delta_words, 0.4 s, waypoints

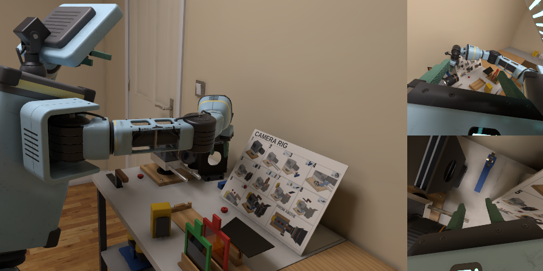R 88 450 1261, 12 97 21, 92 -3 -39, 47. L -352 108 1178, 96 15 -24, -25 9 -96, 110. Base. Camera 1474, 2 29 96, 100 -6 0

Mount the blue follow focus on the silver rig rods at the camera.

R right 10 down 40 away 20 tipaway 2 cw 17 tipright 2 close 1 L right 0 B500500500
